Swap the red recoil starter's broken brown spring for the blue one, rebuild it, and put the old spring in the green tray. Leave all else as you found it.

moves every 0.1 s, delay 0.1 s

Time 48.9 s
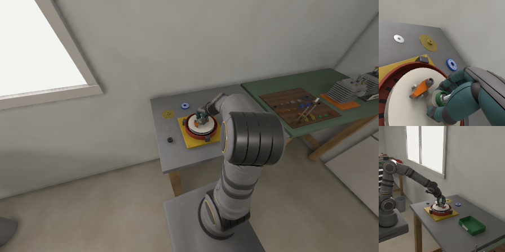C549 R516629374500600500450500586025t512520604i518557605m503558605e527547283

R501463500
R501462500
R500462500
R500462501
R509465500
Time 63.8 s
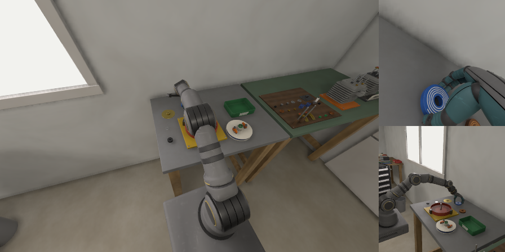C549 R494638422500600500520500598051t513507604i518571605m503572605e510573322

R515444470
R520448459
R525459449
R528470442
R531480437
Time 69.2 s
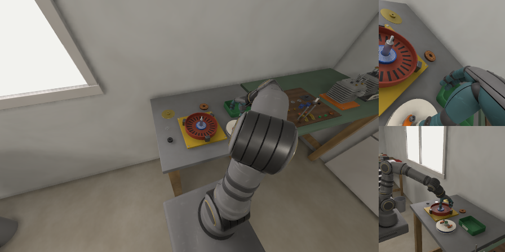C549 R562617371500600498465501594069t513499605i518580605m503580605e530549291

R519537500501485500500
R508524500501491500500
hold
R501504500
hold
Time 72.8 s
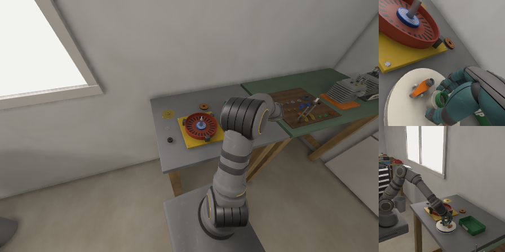C549 R569639371500600500450500587030t513517604i518560605m503560605e532555306

Ri500495500m500501500
Ri500495500m500502500
Rt500502500i500499500m500499500
Rt501513498i500493498m500494499
Rt502524494i499487495m500491497
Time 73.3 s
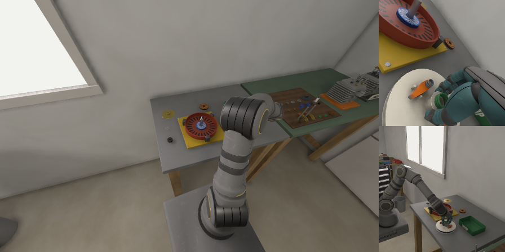C549 R569639371500600500450500587030t513514604i518556606m503558605e532555305

Rt503530490i499482493m500490496
hold
R500494501t503529491i500480493m501490497
R500484500t501522494i500485495m501493498
R500473500t501520494i499486495
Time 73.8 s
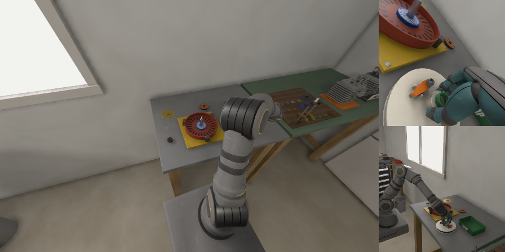C549 R569639371500600500450500587025t513518604i519555605m503555605e532555305

R500466500t502521494
R497459501t502522494i499485495
R490452501t503525492i499483494m501492497
R478449502t503528491i499481493m501491497
R462453503t503529490
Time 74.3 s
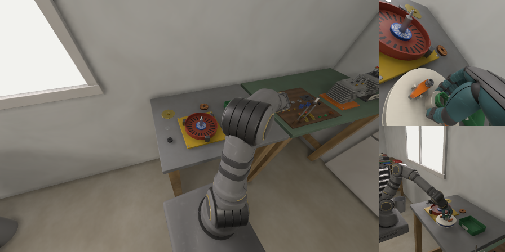C549 R567623371500600500450500587025t513517604i518555605m503556605e531550296

R448463504
R437475505
R432486505
R429493505
R429498505
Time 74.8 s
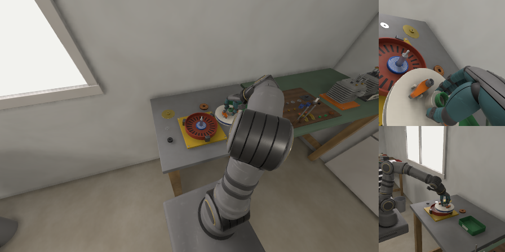C549 R544611373500600500450500587025t513518604i517555605m503556605e530546281

R431501505
R440505505
R453508503
R469508502
R484505501
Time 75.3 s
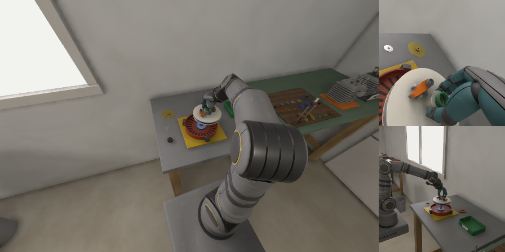C549 R519612375500600500450500587025t513518604i517555605m503556605e530546278

R493502501500499500500
hold
hold
hold
R501499501
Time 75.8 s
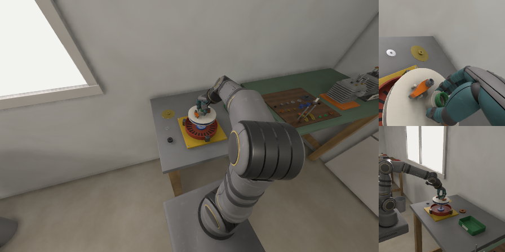C549 R516613375500600500449500586025t513518604i517555605m503556605e529546278

R501500502
R501504502
R501509502
R501513501
R501516500
R500518500
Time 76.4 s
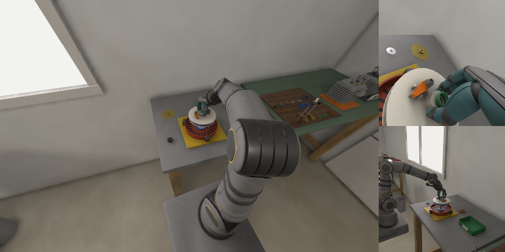C549 R516617375500600500449500586025t513518604i517555605m503556605e529546280

R500520500
R500524500
R501528500
R500527501
R501523501
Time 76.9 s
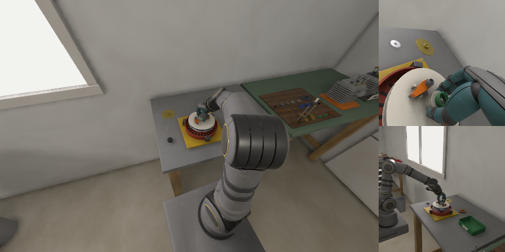C549 R516628375500600500449500586025t513518604i517555605m504556605e526547284

R501514501
hold
hold
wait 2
Rt501515497i500490497m500495498
R500499501t499500500i500499500m500499500
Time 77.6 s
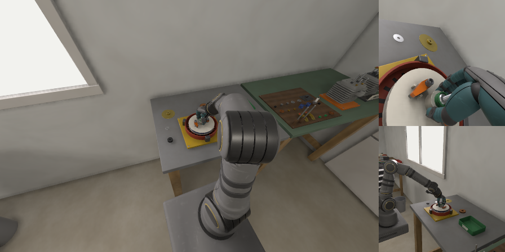C549 R517631375500600500449500586025t513518604i517555605m504556605e526547286

Rt500499500i500501500m500501500
R500496500t500499500i499502500m500502500
R500487500t500499500i500502500m500503500
R500474500t500498500i500503500m500503500
R500460500t500494500i500509500m500508500
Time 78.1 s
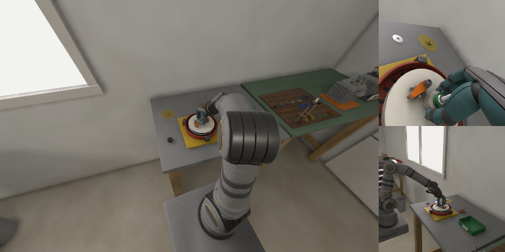C549 R516629375500600500449500586031t513515605i518558606m503558605e526547284

R498451502i500510500m500510500
R485452510500499500500t500496500
R469461519500497500500t500499500
R454474528500495500500
R445486534500494500500e471509532
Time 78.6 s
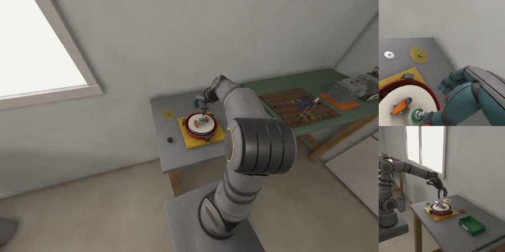C549 R510611379500600500448500585046t513509605i518568606m503569606e526547283

R439494537500493501500
R437499537500493501500
R437505537501493501500
R438513536501494500500
R444527534501494500500
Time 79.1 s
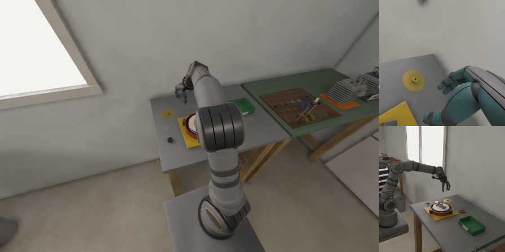C549 R485609394500600500440500580046t513510605i518568606m503569606e512554299

R450539530501494501500
R463551523501494501500
R475558516501494501500
R488553509500495501500
R495542504
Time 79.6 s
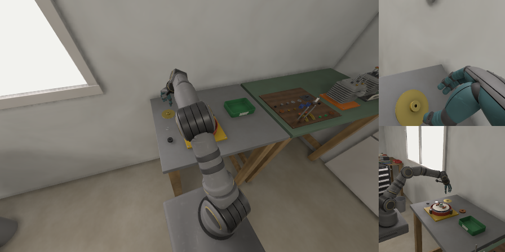C549 R468627404500600500433500574046t513510605i518568606m503569606e504566312

R500526501
hold
hold
hold
hold
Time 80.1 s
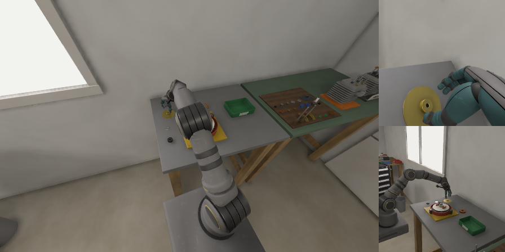C549 R467636404499600500432500573046t513510605i518568606m503569606e504567314

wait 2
R500503501t500504500i500497500m500497500
R500508502i500498500m500499500
R500513502t501513498i500492499m500496499
R500515502t500501500i500499500m500499500
R501516501t500511498i500492499m500495499
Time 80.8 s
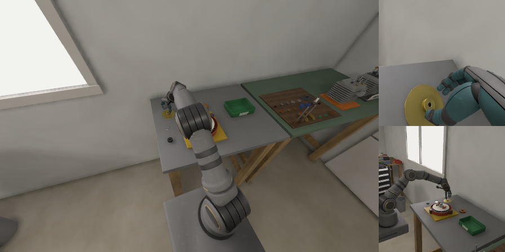C549 R467640405500600500431500573034t513518604i518563605m503566605e504568315

R501516501t499497501i500501500m500498500
R501511500i500501500
hold
hold
hold
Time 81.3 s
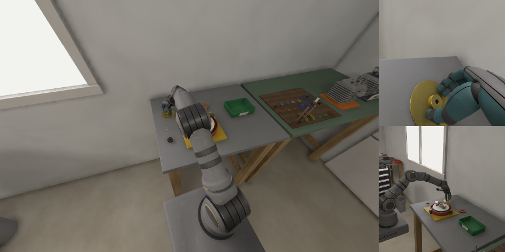C549 R467644405499600500432500573036t512516605i518564605m503564605e504570316

R500500500500500499500
hold
Rt500506500i500495500m500495500
R501500500
Ri500495500
Rt500506500i500495500m500495500
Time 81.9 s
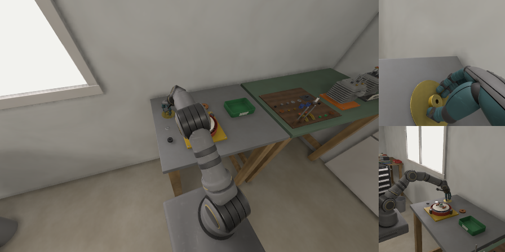C549 R467644405500600500432500573027t512520605i518559605m503559605e504570316

Rt500505500i500495500
Rt500505500i500495500m500495500
Rt500500499i500495500m500495500
Ri500500499m500495500
Rt501507499i500497499m500500499
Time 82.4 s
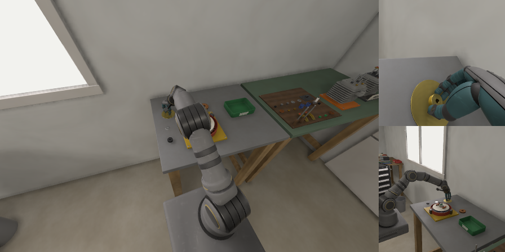C549 R467644405500600500432500573019t512522605i518554605m503553605e504570316

Rt502516496i500494498m500499499
Rt502521494i499490497m500498498
Rt501515496i499491498
R500495501t501513496m501496498
R500485500i500490497
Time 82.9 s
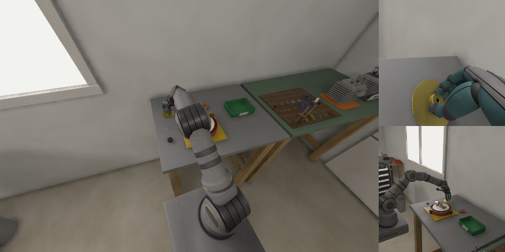C549 R467644405500600500432500573016t513526604i518554606m503555605e504570316

R503471499
R507457496e502485486
R516449491t501514496i499490497m500495499e507479481
R526448484t501516494i499489496m500494498e513473475
R538453477t502518494i499488496e520470471
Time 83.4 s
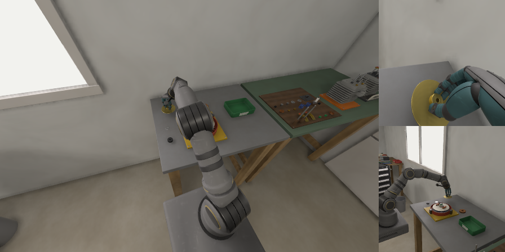C549 R471628402500600500432500573016t513525604i518554605m504554605e506563310

R547462472
R552472468t502518494
R555480466m500494498
R557487465
R559492465
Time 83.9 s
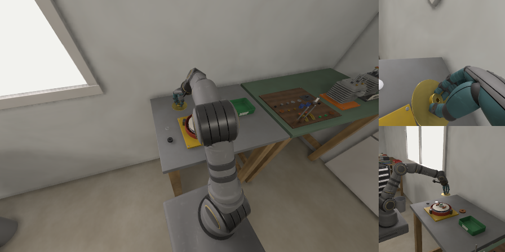C549 R492616390500600500432500573015t512526604i519553605m503554605e517551296

R558497465
R556500465
R549504470
R538508477
R524510486
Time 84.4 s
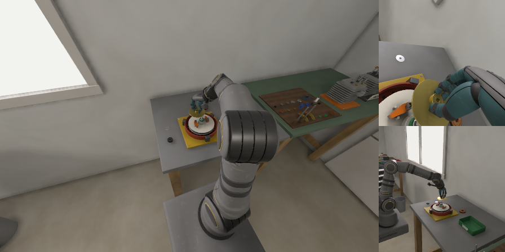C549 R513616377500600500432500573015t512526604i519553605m503554605e526547285

R513507493
hold
hold
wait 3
R500500499
R501501499
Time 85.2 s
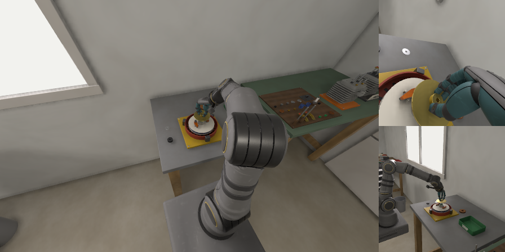C549 R517618375500600500432500573015t512526604i519553605m503554605e527547284

R501503499
R501505500
R500506500
R500507500
R500507500t503518494i498487495m501493497
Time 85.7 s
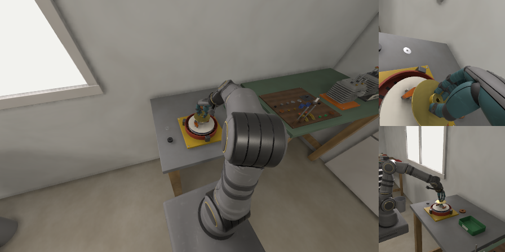C549 R517620374500600500432500573015t512526604i519553605m503554605e527547284

R500507501
R500506501
R500506501
R500506500
R500505500
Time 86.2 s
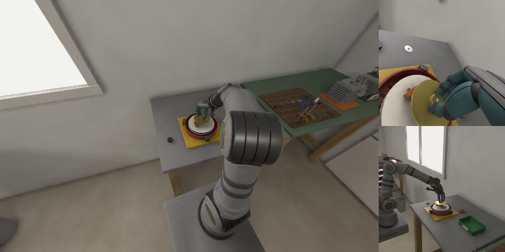C549 R517623374500600500432500573015t514525604i518553605m503554605e527547285

R500503500
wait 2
Rt500518494i499488496
hold
Rt500514495i500491497m500495498
Rt500505499i500497499m500498499
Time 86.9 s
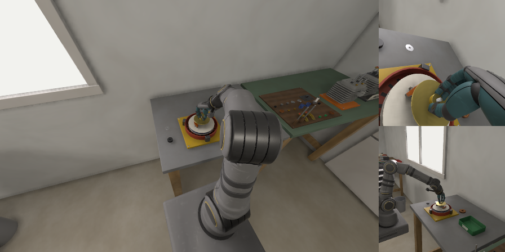C549 R517624374500600500432500573016t513525604i517553605m503554605e527547286

Rt501500500i500501500m500501500
Rt501499500i500501500
R500496500t501499500i500501500m500502500
R500487500t500498500i500502500m500502500
R498476501500499500500t500494500i500506500m500506500
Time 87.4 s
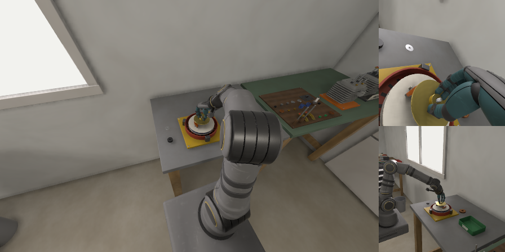C549 R517623374500600500432500573020t514523605i518555605m503556605e527547285

R487465501500498500500t499492500i500508500m500507500
R473459502500497500500i500506500
R455465503500497500500
R442476503500496500500
R434488504500496500500
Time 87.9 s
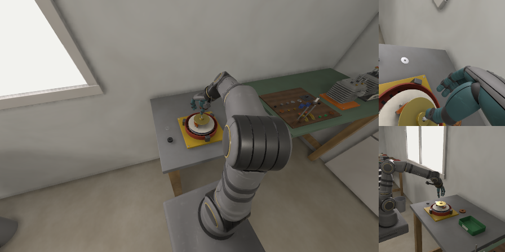C549 R507610375500600500429500571035t513516605i518563605m503563605e527546282

R431498504500496501500
R433513503500496501500
R438526503500496501500
R449542502500496500500
R460553502500496500500
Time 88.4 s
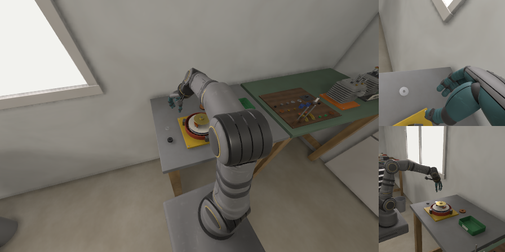C549 R480613376500600500425500566035t513515605i518563605m503563605e520548288

R474561502500496500500
R484562501500496501500
R492553501501497501500e487511521
R497541500
R499524500501499500500
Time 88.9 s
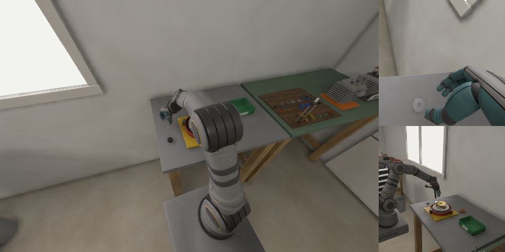C549 R470636376500600500422500562036t513515605i518563605m503563605e513553297

R501512500500499500500
hold
hold
hold
hold
